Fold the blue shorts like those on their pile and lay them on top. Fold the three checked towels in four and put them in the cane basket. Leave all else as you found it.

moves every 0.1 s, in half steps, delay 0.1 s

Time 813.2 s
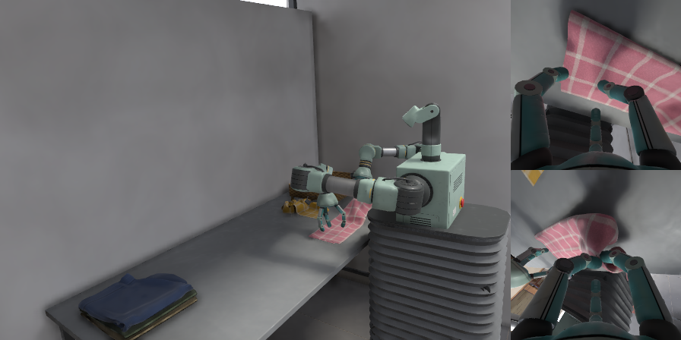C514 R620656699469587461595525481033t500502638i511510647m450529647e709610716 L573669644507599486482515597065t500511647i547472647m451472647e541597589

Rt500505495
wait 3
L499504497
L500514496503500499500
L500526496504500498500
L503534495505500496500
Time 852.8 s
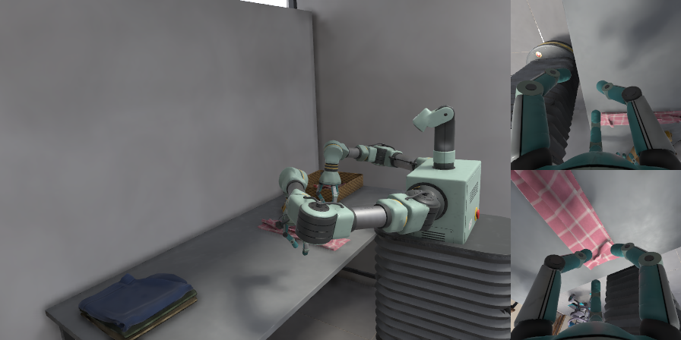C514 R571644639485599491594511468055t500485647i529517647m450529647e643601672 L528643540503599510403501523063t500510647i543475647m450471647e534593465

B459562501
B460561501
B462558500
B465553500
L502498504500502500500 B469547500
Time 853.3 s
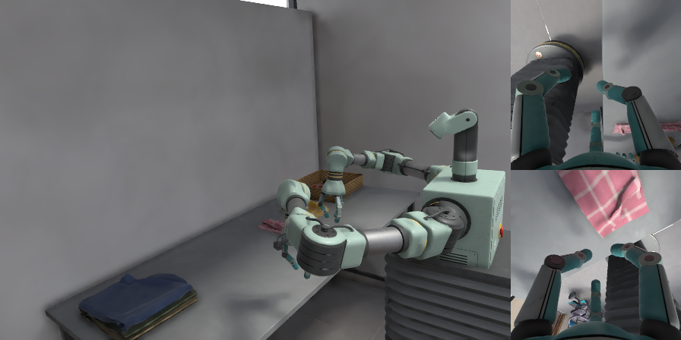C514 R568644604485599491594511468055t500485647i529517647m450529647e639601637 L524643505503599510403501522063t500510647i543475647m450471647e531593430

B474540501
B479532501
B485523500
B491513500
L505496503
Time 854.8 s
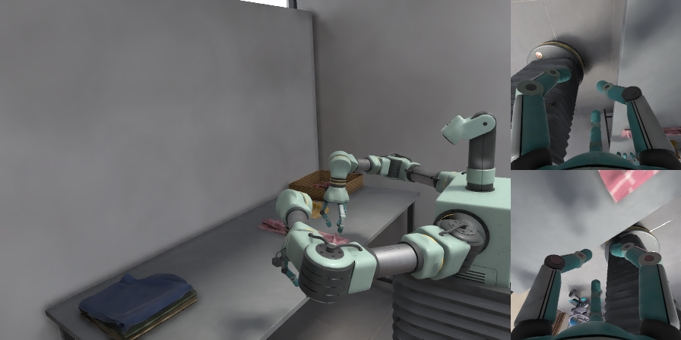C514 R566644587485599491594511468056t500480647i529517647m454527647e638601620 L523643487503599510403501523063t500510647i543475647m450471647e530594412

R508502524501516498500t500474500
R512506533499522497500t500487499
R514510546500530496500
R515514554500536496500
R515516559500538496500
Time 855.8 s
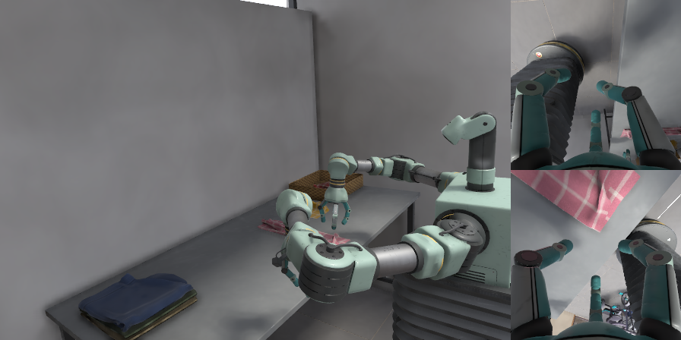C514 R570650606489599497572506431076t500454647i539523647m460523647e644603623 L523643487503599510403501523063t500510647i543475647m450471647e530594412

R508522562500542496500
R507524561499542494500
R505526560499542494500
R503528559500540493500
R502530558500540493500
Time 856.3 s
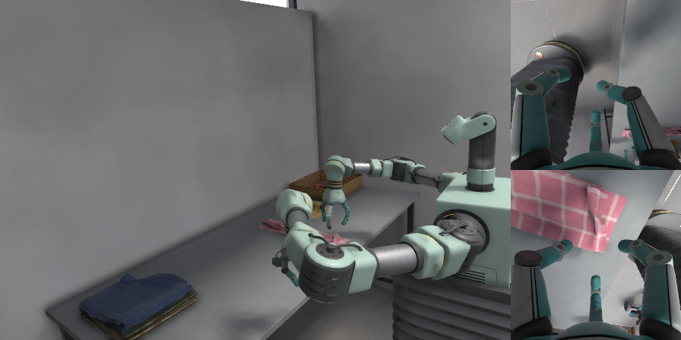C514 R571655619493600499549503413076t500454647i539523647m460523647e645606623 L523643487503599510403501523063t500510647i543475647m450471647e530594412

R501530559500540493500
R501532559500540493500
R499532558500540493500
R499532551499536494500
R499528544499530494500
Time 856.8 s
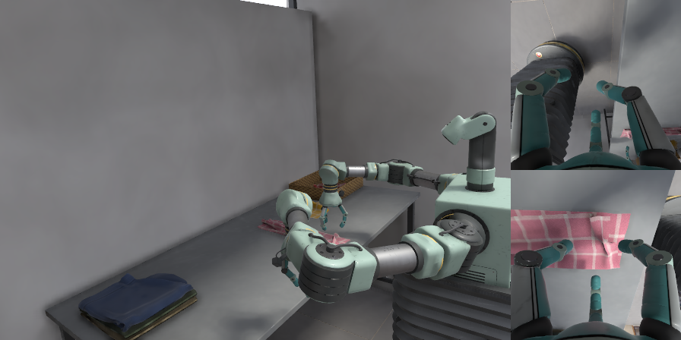C514 R570662631498600500524500403076t500454647i539523647m460523647e642608622 L523643487503599510403501523063t500510647i543475647m450471647e530594412

R499522535499524497500
R500514526501518498500
hold
R501502506
R502498501500502500500
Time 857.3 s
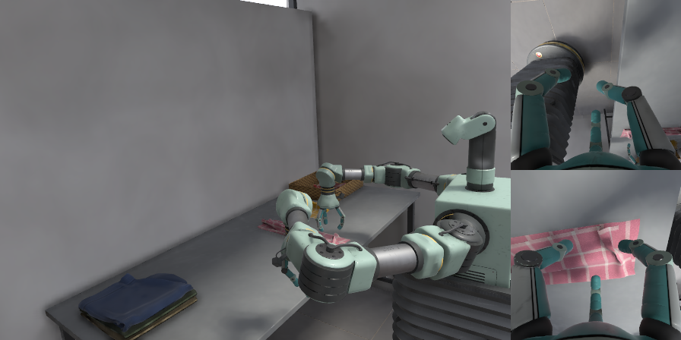C514 R570665636500600500512500401076t500454647i539523647m460523647e640610621 L523643487503599510403501523063t500510647i543475647m450471647e530594412

hold
R503498499
hold
R503504499
R502516501
R501528503
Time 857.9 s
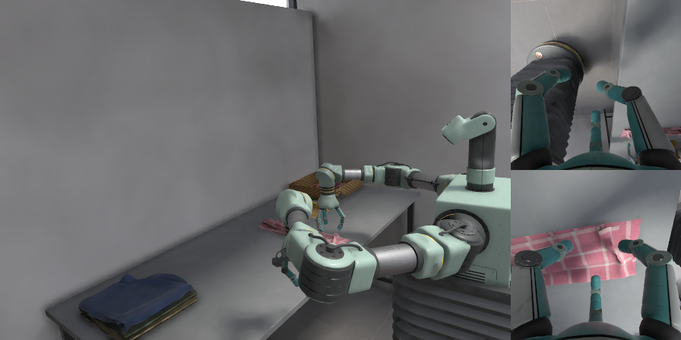C514 R570666636500600500511500401076t500454647i539523647m460523647e639610621 L523643487503599510403501523063t500510647i543475647m450471647e530594412

R499534502
R499536502
R499534502
R499536502
R498536503
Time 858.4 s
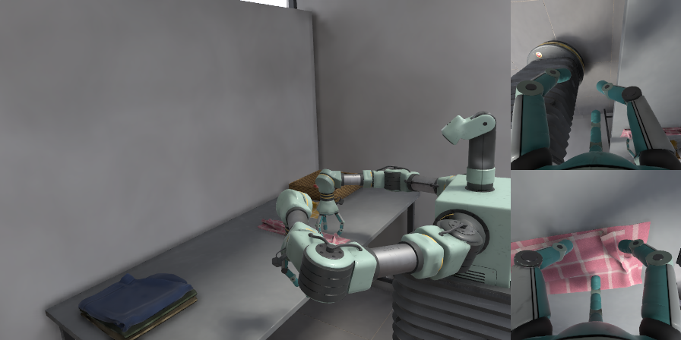C514 R569674636500600500511500401076t500454647i539523647m460523647e638615620 L523643487503599510403501523063t500510647i543475647m450471647e530594412

R499532502
R500522500
R503512499
R503510499
R503506499m499501500
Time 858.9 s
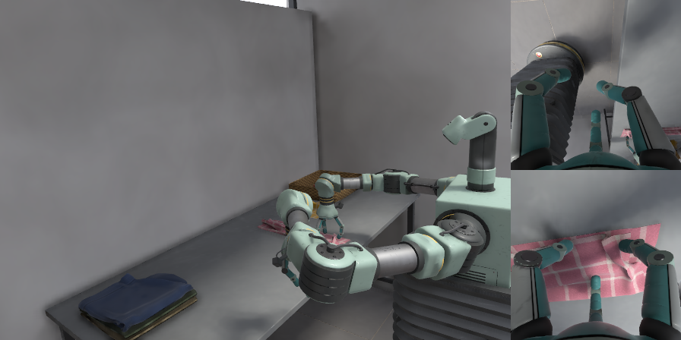C514 R569677637500600500511500401076t500454646i540523646m461522646e637617619 L523643487503599510403501523063t500510647i543475647m450471647e530594412

Rt500501500 L502498501
R503504499
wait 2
Ri516510500
Ri512507501
Ri511507501
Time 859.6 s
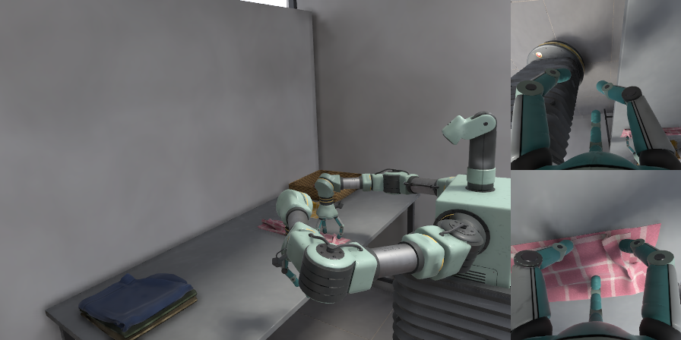C514 R569677637500600500511500401079t500454646i544525647m460523646e637616619 L523643487503599510403501523063t500510647i543475647m450471647e530594412

Ri508505501
Ri508505501
Ri508505501
Ri508505500
Ri508505500
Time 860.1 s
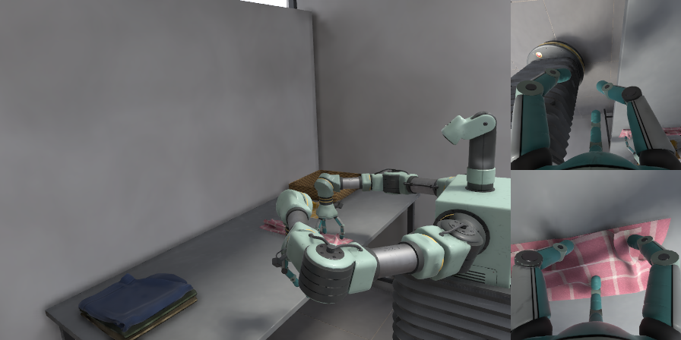C514 R568677637501600499511499401086t500455646i553531648m460523646e637616619 L523643487503599510403501523063t500510647i543475647m450471647e530594412

Ri507504500
Ri507504500
Ri507504500
Ri507504499
Ri507504499
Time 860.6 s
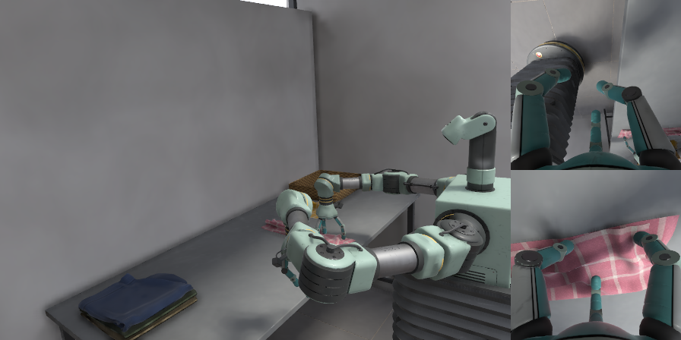C514 R568677637501600499511499401092t500455646i561535648m460523646e637616619 L523643487503599510403501523063t500510647i543475647m450471647e530594412

Ri507504499
Ri507504499
Ri506504498
Ri504503499
hold
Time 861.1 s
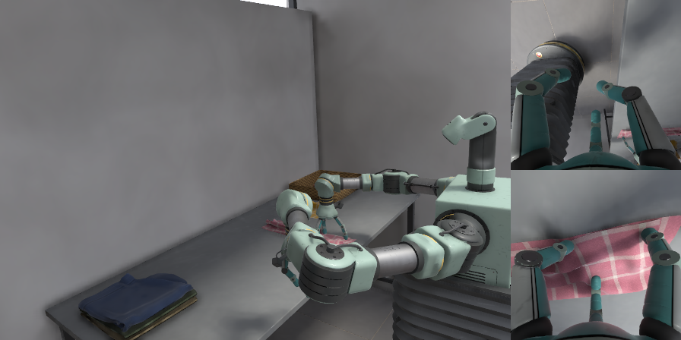C514 R568677637500600500511500401098t500455646i569540647m460524646e637617619 L523643487503599510403501523063t500510647i543475647m450471646e530594412

hold
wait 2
R507504500
R510502495
R515502491
R521502485
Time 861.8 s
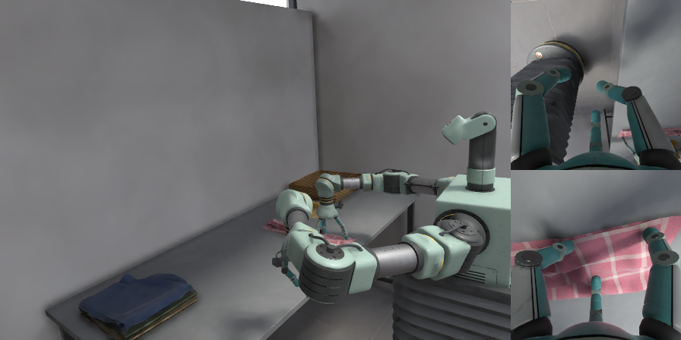C514 R569677636500600500511500401098t500455646i569540647m460523646e638617620 L523643487503599510403501523063t500510647i543475647m450471647e530594412

R524502480
R528502478
R528504478
R528504478
R528504478
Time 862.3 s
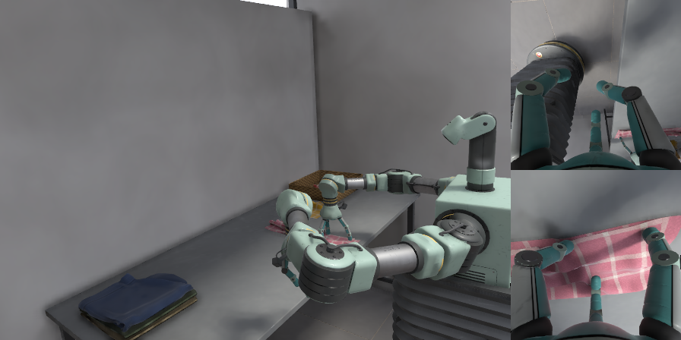C514 R573677633500600500511500401099t500455646i570540647m460523646e644617622 L523643487503599510403501523063t500510647i543475647m450471647e530594412

R527504476
R527504476
R527504476
R528504478
R528504478
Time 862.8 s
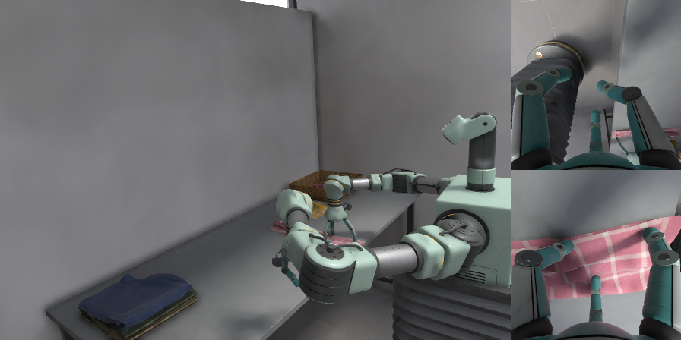C514 R577677628500600500511500401099t500455646i570540647m460523646e649618624 L523643487503599510403501523063t500510647i543475647m450471647e530594412

R528502478
R529502476
R529504476
R528502478
R527502476
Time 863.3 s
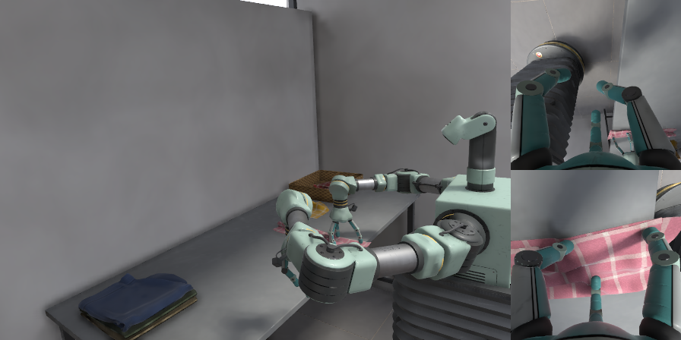C514 R582677624500600500511500401099t500455646i570540647m460523646e653619625 L523643487503599510403501523063t500510647i543475647m450471647e530594412

R527502476
R525504478
R522502481
R517502487
hold
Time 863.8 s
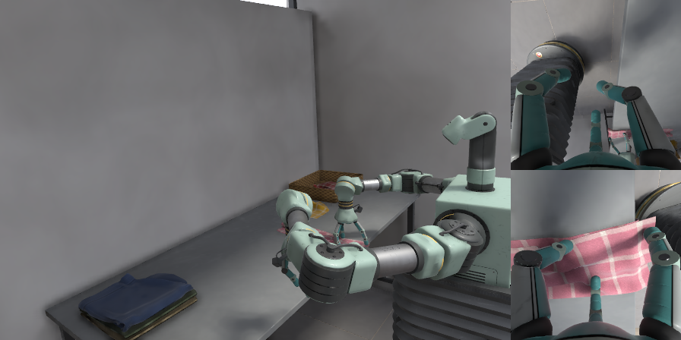C514 R586677620499600500511500401100t500454646i570541647m459523646e657620626 L523643487503599510403501523063t500510647i543475647m450471647e530594412

hold
hold
hold
hold
hold
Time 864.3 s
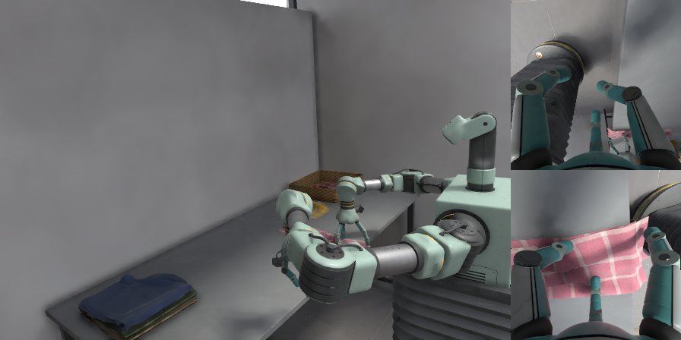C514 R587677619499600500511500401100t500454646i570541647m459523646e658620626 L523643487503599510403501523063t500510647i543475647m450471646e530594412

hold
hold
hold
hold
hold
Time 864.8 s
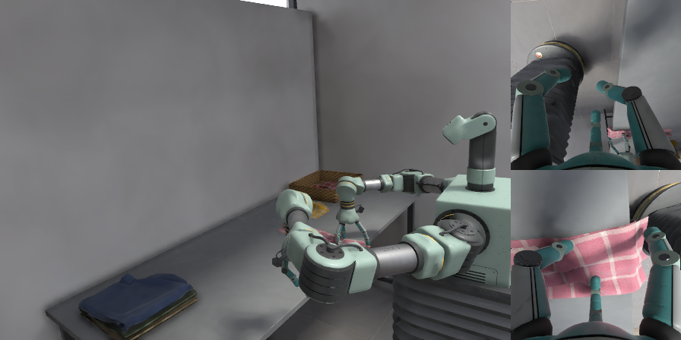C514 R587677619499600500511500401100t500454646i570541647m459523646e658620626 L523643487503599510403501523063t500510647i543475647m450471647e530594412

hold
hold
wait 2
R504500498 L502494501
R504488498e494488499 L502482501e498486503
R504472498e494472499 L502466501e498470503
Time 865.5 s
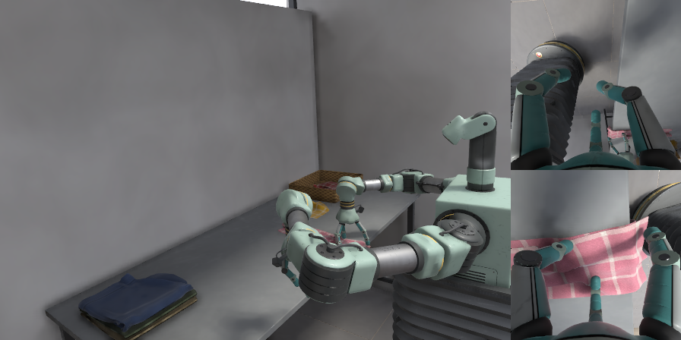C514 R587677619499600500511500401100t500454646i570541647m459523646e658619626 L523643487503599510403501523063t500510647i543475647m450471647e530593412

R503452499e494454499 L503448499e498454503
R503434499e494442499 L503434499e498442503
R503428499e494436499 L504430498e498438503
R503512499e496498495 L503512499e496492502
Re495528497 Le498522503
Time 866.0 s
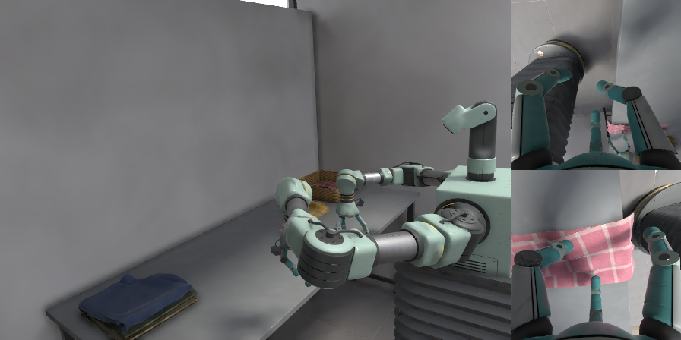C514 R587667619500600500511500401100t500454646i570541647m460523646e658609626 L523632487503599510403501523063t500510647i543475647m450471647e530583412

Re496552500 Le497548505
hold
hold
hold
hold
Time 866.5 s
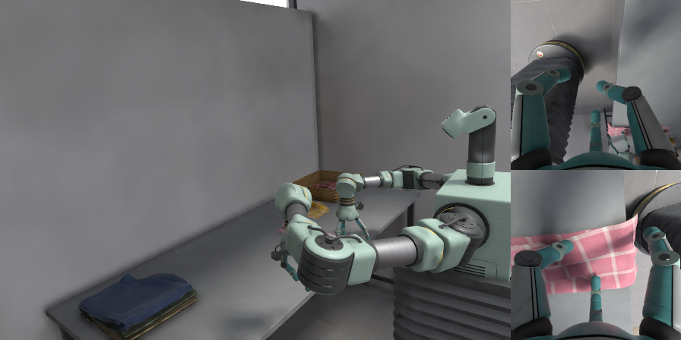C514 R587673619500600500511500401100t500454646i571541647m460523646e658615626 L523638487503599510403501523063t500510647i543475647m450471647e530589412

hold
hold
R501496498t500493500i495496500m495503500
R501494498i490494500
R504490498t500494500i491494499
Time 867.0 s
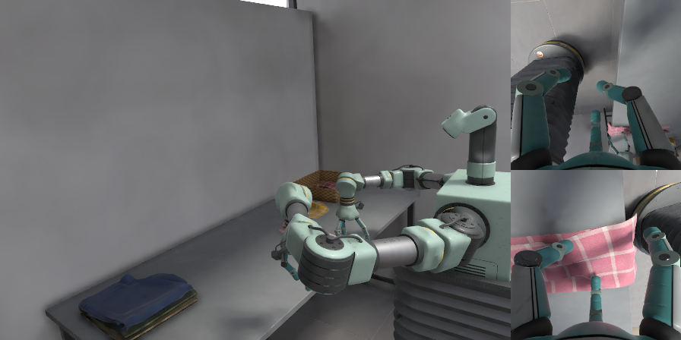C514 R587673619500600500511500401101t500451646i567539647m457525647e658615626 L523639487503599510403501523063t500510647i543475647m450471646e530589412

R504486498502498501500i491495499m498501500
R504484498i491495499
R504482498501498503500i489494500
R506482499501498503500t500496500i495497500
R507480497501498503500t500506500i489494501m512493499
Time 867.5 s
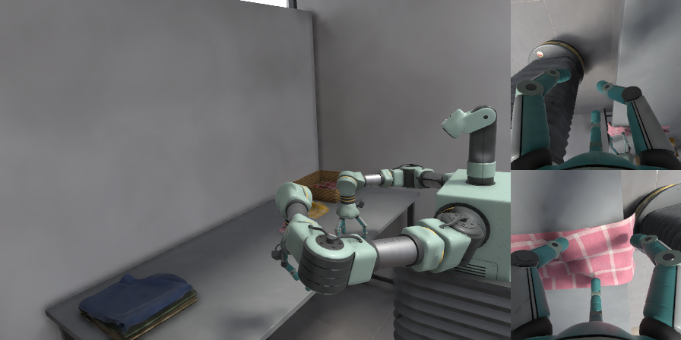C514 R587671619499600500512500401094t500447646i551530646m455526647e658614626 L523638487503599510403501523063t500510647i543475647m450471647e530589412

R508480495501496503500t500500501i497498500m499500500
R508480495501496503500t500507500i489493500m508495500
R509480494501496506500t500498500i499500500m494504500
R509482494502494508500i501501500m495503500
R511484490503490511500
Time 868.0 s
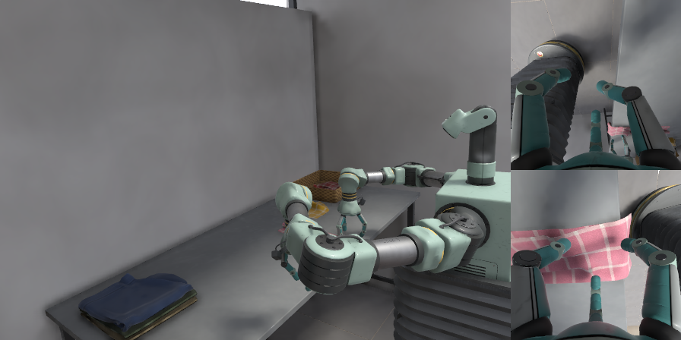C514 R588667618496600501515501401083t500449647i543525647m458524647e661612627 L523638487503599510403501523063t500510647i543475647m450471647e530589412

R515488488502486515500
R517488487503484518500
R520490484502482520500
R521490482502482520500
R522490481502482520500
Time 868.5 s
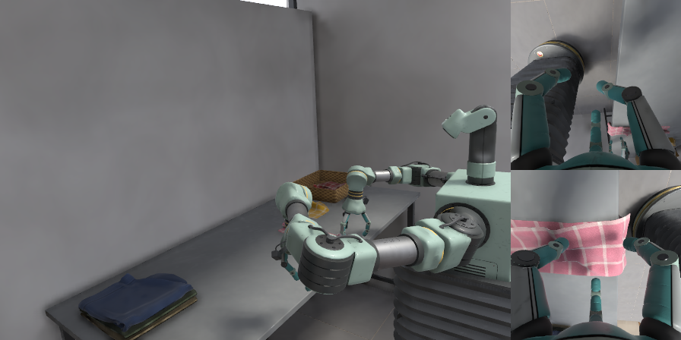C514 R591665616485599502524505403090t500447647i546527647m454526647e669614628 L523638487503599510403501523063t500510647i543475647m450471647e530589412

R523492479502484520500
R525492478502484520500
R525492475501482522500
R525492475501482522500
R525494475502482520500
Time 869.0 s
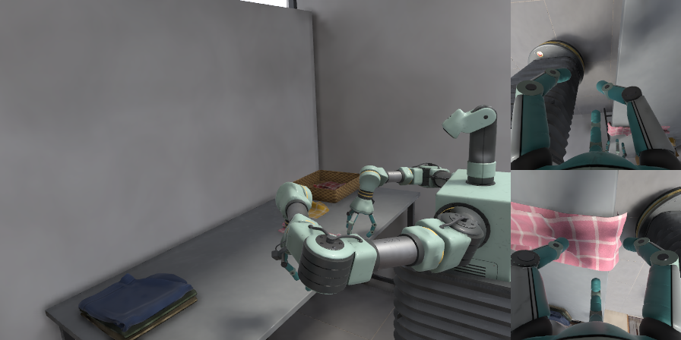C514 R594664611471596500534511407090t500447647i546527647m454526647e680616628 L523638487503599510403501523063t500510647i543475647m450471647e530589412

R525494475502482520500
R525496475502482520500
R524496477502482520500
R523496479502484520500
R523498479503484521500
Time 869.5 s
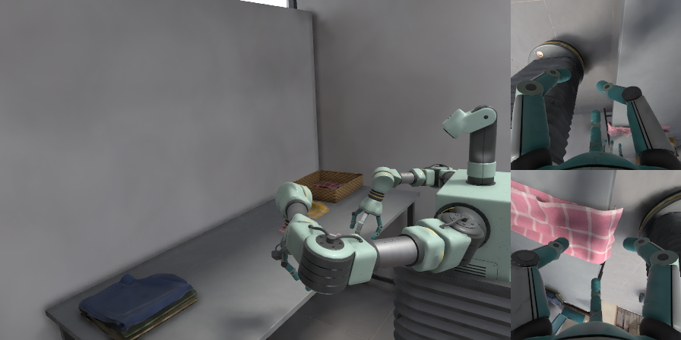C514 R599663607458591497544517412090t500447647i546527647m454526647e691618627 L523638487503599510403501523063t500510647i543475647m450471647e530589412

R523500479508486521500
R522502481512486522500
R522506481514488523500
R520508479514488523500
R523510479516490524500
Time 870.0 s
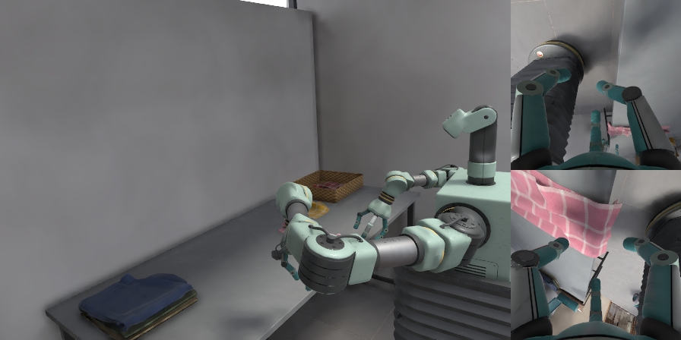C514 R602664603446584498549530418090t500447647i546527647m454526647e702619624 L523638487503599510403501523063t500510647i543475647m450471647e530589412

R523512479517490522500
R523514479517490522500
R521516478517490522500
R520516479517488522500
R520518479517488522500
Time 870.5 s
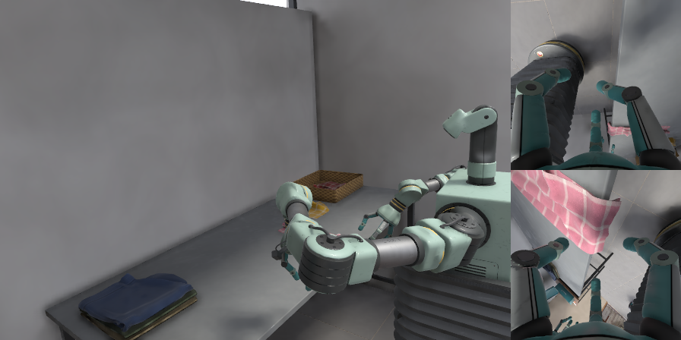C514 R606666599433574503548547426090t500447647i546527647m454526647e712619621 L523638487503599510403501523063t500510647i543475647m450471647e530589412

R517516485513490520500
R514516485512490519500
R510514487510492518500e532526480
R507514488509492515500e531548472
R508512491509494513500e534564465
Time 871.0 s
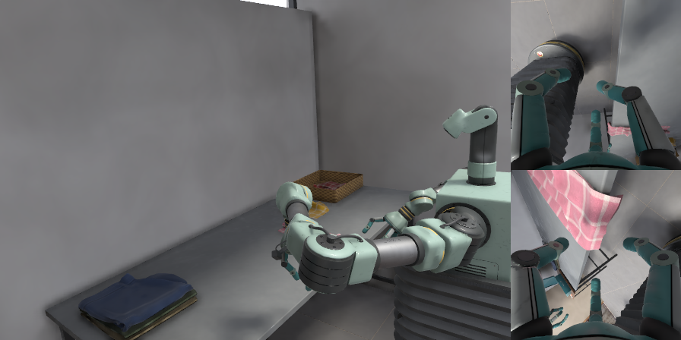C514 R608670596423564504546559434090t500447647i546527647m454526647e719622617 L523638487503599510403501523063t500510647i543475647m450471647e530589412

R510510492507494511500e534564460
R510508492508496510500e533564459
R511510490510496514500e538580443
R512514489515494517500e542596425
R512518489521496520500e546630392
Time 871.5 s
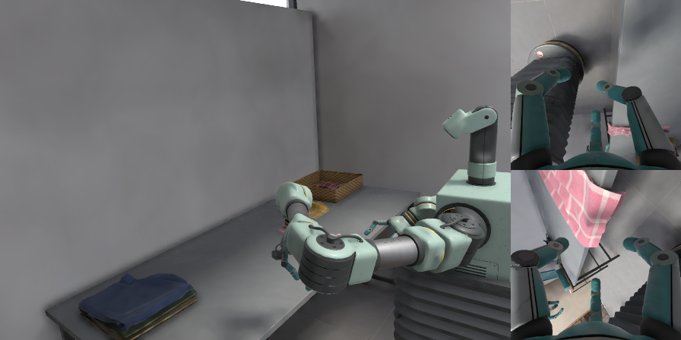C514 R609672594418557505543567440090t500447647i546527647m454526647e727636608 L523638487503599510403501523063t500510647i543475647m450471646e530589412

R512522489529500521500e540658353
R511522490534506521500e526674318
R512522489537508521500e510664296
R512520489538510519500e498634300
R510520487536508518500e493596323
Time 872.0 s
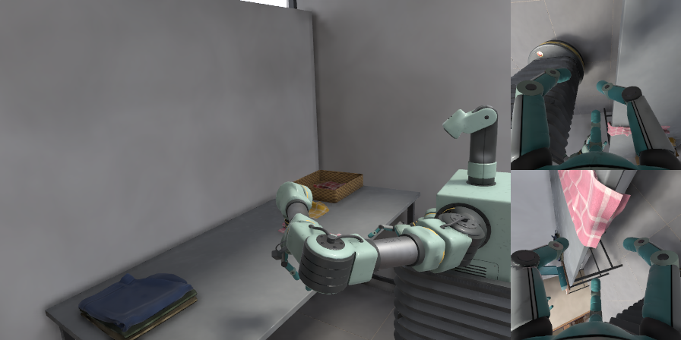C514 R611676592411543515532583455090t500447647i546527647m454526647e732667574 L523638487503599510403501523063t500510647i543475647m450471647e530589412

R508520491534508517500e492564354
R507520493531506515500e493542380
R507520493529506514500e493530399
R506518494526506514500e492522415
R503516495523506512500e493514432
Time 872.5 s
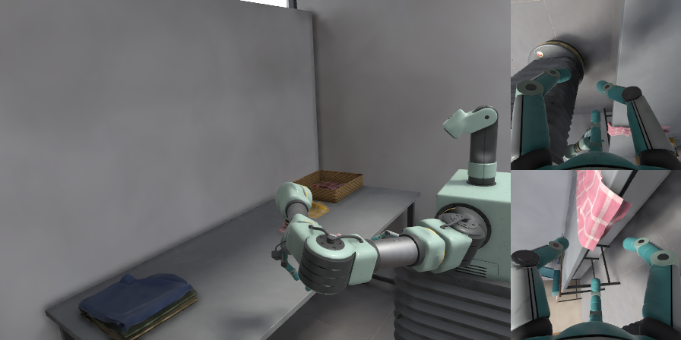C514 R612680591408528528521594474090t500447647i546527647m454526647e731676549 L523639487503599510403501523063t500510647i543475647m450471647e530589413

R503514495521504511500e494508449
R502510497518504509500e496504462
R504510498516502508500e497504470
R504508498512502507500
R504506498510502506500
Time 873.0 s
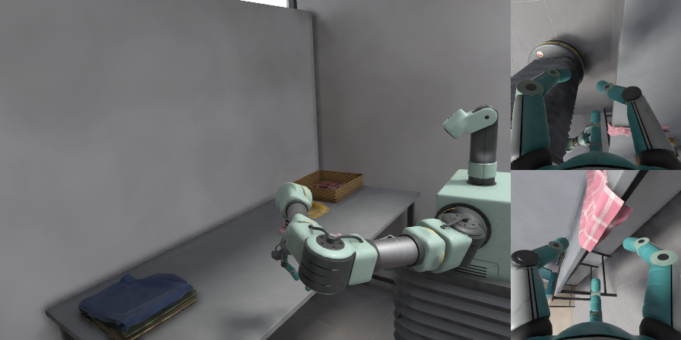C514 R613682590407517533514598487090t500447647i546527647m454526647e730677540 L523638487503599510403501523063t500510647i543475647m450471647e530589413

hold
hold
R500500500502500501500
hold
hold
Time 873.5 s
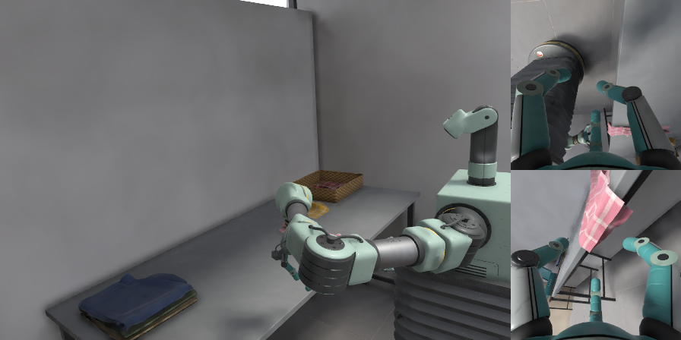C514 R613683590407514535511599490090t500447647i546527647m454526647e730677539 L523638487503599510403501523063t500510647i543475647m450471647e530589413

hold
Rt500486500i487492500m513492500
Rt500487500i485491501m515492501
Rt500489500i486492501m514492501
Rt500491500i486492500m514492500
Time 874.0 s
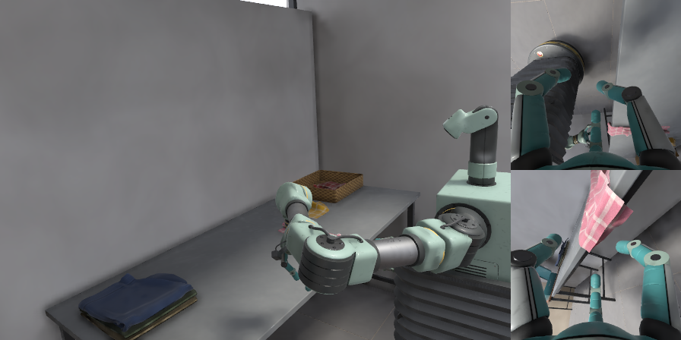C514 R612683590407514535511599490078t500435647i533519648m467519647e730677539 L523638487503599510403501523063t500510647i543475647m450471647e530589413

Rt500492500i487492499m513492499
Rt500492500
Rt500492499
Ri498499500
hold
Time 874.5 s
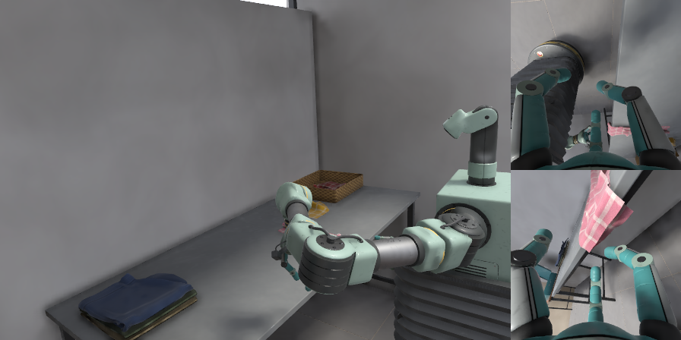C514 R612683590407514535511599490067t500422646i520511647m480511647e730677539 L523638487503599510403501523063t500510647i543475647m450471646e530589413

Rt500499500
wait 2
R502500501
R499502502501502503500e491506492
R497504505502502504500e487510490
R494506506
R493508507504502505500
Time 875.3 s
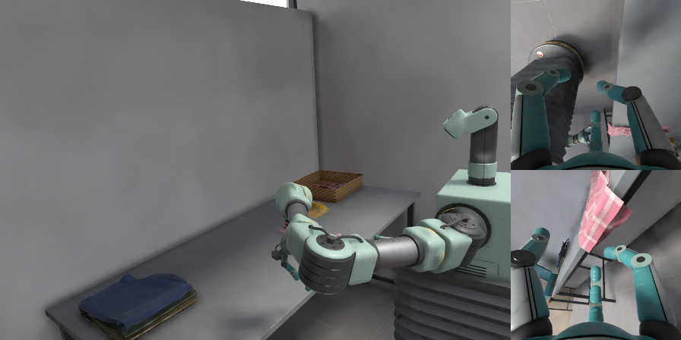C514 R612684591407512535510599491068t500421646i520511647m480511646e729678538 L523639487503599510403501523063t500510647i543475647m450471647e530589413

R493508507
R493508507504504505500
R493508507502504504500
R491508506504504505500
R491508506502504504500
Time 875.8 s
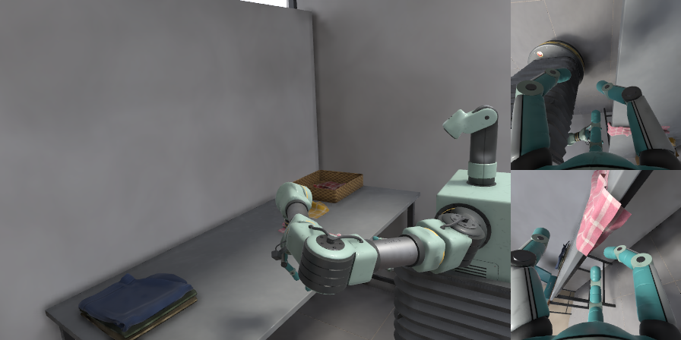C514 R610686592408509538507600493068t500421646i520511647m480511646e727680538 L523638487503599510403501523063t500510647i543475647m450471647e530589413

R491508506504504505500
R493508507
R493508507504502505500
R493508507502502504500
R492506509504504505500
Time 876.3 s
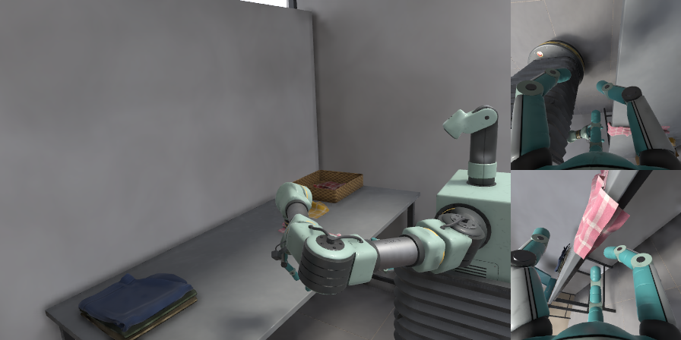C514 R608687594408505540504600496068t500421646i520511647m480511646e724681538 L523638487503599510403501523063t500510647i543475647m450471647e530589413

R490506508504504505500
R490504508504504505500
R490506508504504505500
R490506508501504506500
R490506508503504507500
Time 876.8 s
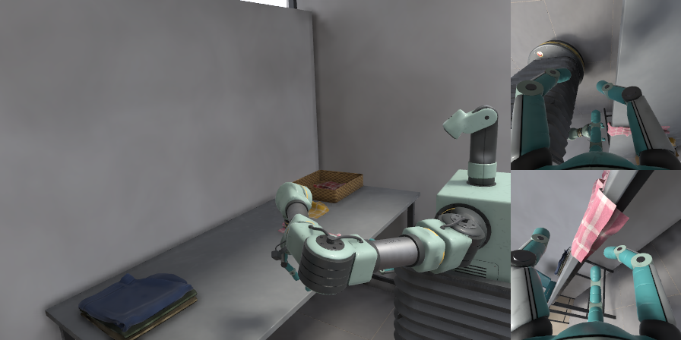C514 R606689596409501542501600498068t500421646i520511647m480511646e721683538 L523638487503599510403501523063t500510647i543475647m450471647e530589413

R490504508
R490504508504502505500
R490504508504504505500
R490504508504504505500
R490504508504504505500
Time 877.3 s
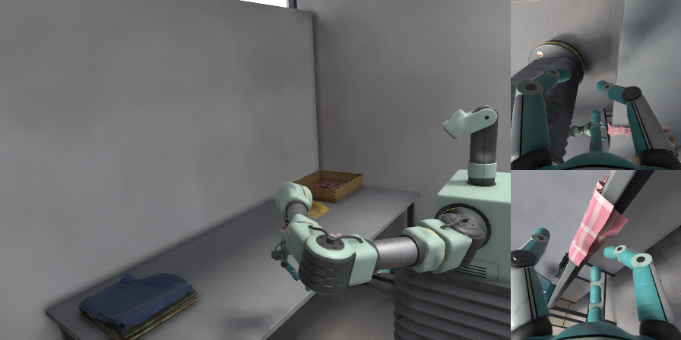C514 R603690597410497544497600500068t500421646i520511647m480511646e718685539 L523638487503599510403501523063t500510647i543475647m450471647e530589413

R490504508504504505500e485506512
R490504508504504505500e485506512
R490502508504504505500
R489500510504504505500
R487500509504504505500
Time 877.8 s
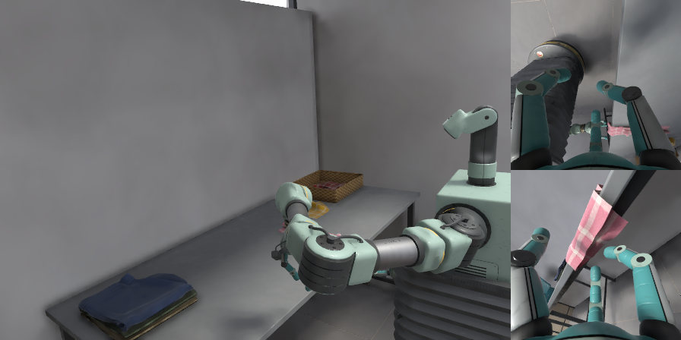C514 R601691599412493547494600503068t500421646i520511647m480511646e716686541 L523638487503599510403501523063t500510647i543475647m450471647e530589413

R489500507
R489500507
R490498508
R489498510
R491498511
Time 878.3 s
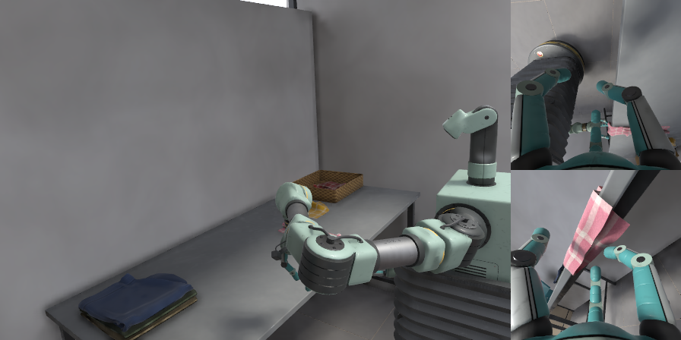C514 R598691601412491548492600504068t500421646i520511647m480511646e713687542 L523639487503599510403501523063t500510647i543475647m450471647e530589413

R489498510
R489498510
R489498510
R489498510
R490498508
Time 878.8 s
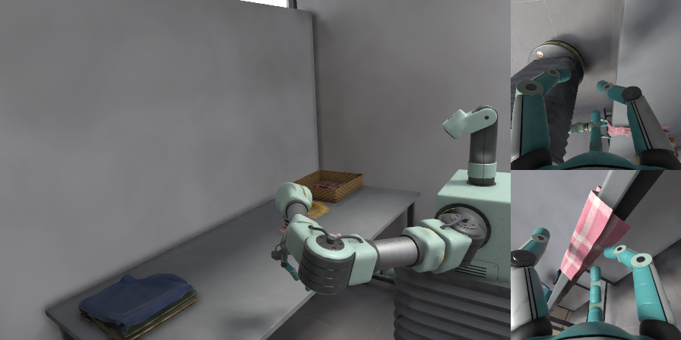C514 R596691603412491548492600505068t500421646i520511647m480511646e710688543 L523639487503599510403501523063t500510647i543475647m450471647e530589413

R493498507
hold
hold
hold
hold
